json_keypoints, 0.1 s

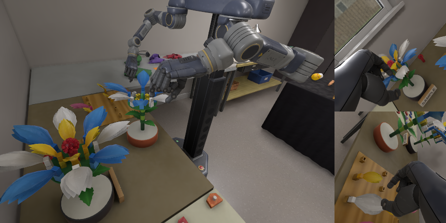R 375 -242 175, 30 -6 -95, 24 97 1, 14, tips 15 26 124, 15 67 126, 6 44 75, -10 40 66, -21 39 60. L 523 379 405, 31 -15 -94, -84 41 -35, 19, tips 15 -23 125, 15 -71 126, 7 -44 75, -10 -40 66, -21 -39 59. Base. Camera 737 711 625, -48 -67 -57, -84 53 9
{"right": {"points": [338.3, -234.6, 289.2, 370.4, -258.9, 174.9, 378.6, -225.6, 175.3], "thumb": [14.6, 26.1, 124.3], "index": [15.1, 67.0, 125.6], "middle": [6.2, 44.0, 74.5], "ring": [-9.7, 39.8, 66.0], "little": [-21.5, 38.8, 59.9]}, "left": {"points": [486.1, 396.8, 517.3, 506.8, 386.6, 397.9, 539.9, 370.6, 411.5], "thumb": [15.4, -23.0, 124.8], "index": [15.2, -70.6, 125.8], "middle": [6.6, -43.8, 74.5], "ring": [-9.7, -40.5, 65.8], "little": [-21.1, -39.0, 59.2]}, "base": [0.0, 0.0, 0.000]}

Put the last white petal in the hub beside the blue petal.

{"right": {"points": [331.6, -252.5, 240.9, 366.3, -273.2, 126.6, 369.9, -238.7, 126.7], "thumb": [14.7, 25.9, 124.4], "index": [14.5, 67.5, 125.6], "middle": [6.2, 43.9, 74.5], "ring": [-9.8, 39.9, 65.5], "little": [-21.6, 38.8, 59.6]}, "left": {"points": [485.3, 395.9, 518.0, 506.2, 385.7, 398.7, 538.9, 369.9, 412.1], "thumb": [15.4, -23.1, 124.8], "index": [15.2, -70.4, 125.8], "middle": [6.6, -43.9, 74.6], "ring": [-9.8, -40.5, 65.9], "little": [-20.9, -39.0, 59.2]}, "base": [0.0, -0.1, 0.000]}
